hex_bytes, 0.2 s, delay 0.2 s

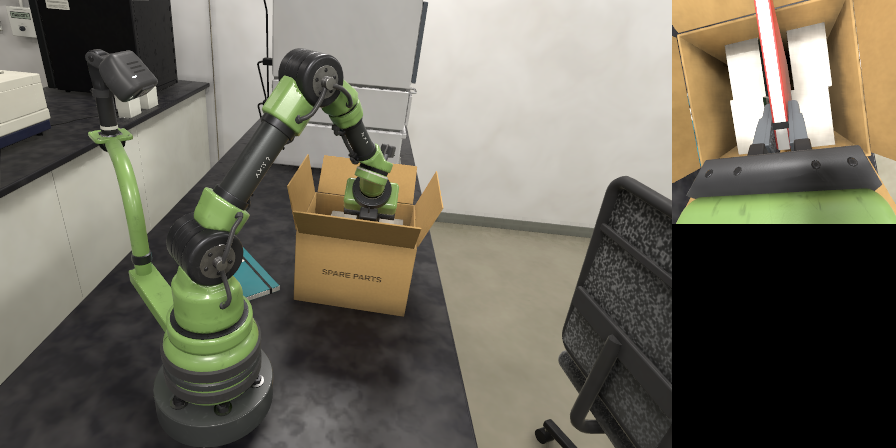R 97 390 772, 9 79 61, 99 0 -15, 14. Camera 1416, 4 47 88, 100 -8 0

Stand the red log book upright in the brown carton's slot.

8018008007FF7F2801B43
